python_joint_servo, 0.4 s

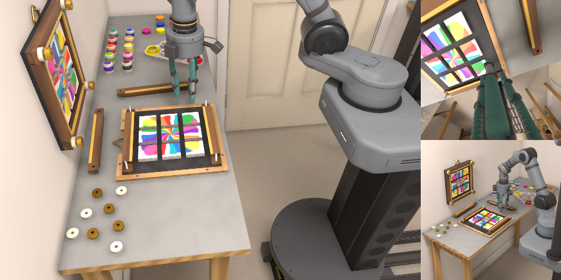R joints 51 -40 27 107 -10 53 -48, 507 -181 83, 1 4 -100, 34 -94 -4, 44. Torso joints 701. Camera 544 667 700, -9 -72 -69, -99 12 0
arm.servo_j([0.896, -0.690, 0.477, 1.875, -0.177, 0.919, -0.845])
arm.gripper.move(0.044)
torso.move(0.701)

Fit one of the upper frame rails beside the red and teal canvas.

arm.servo_j([0.828, -0.447, 0.716, 1.416, -0.302, 1.186, -0.906])
arm.gripper.move(0.047)
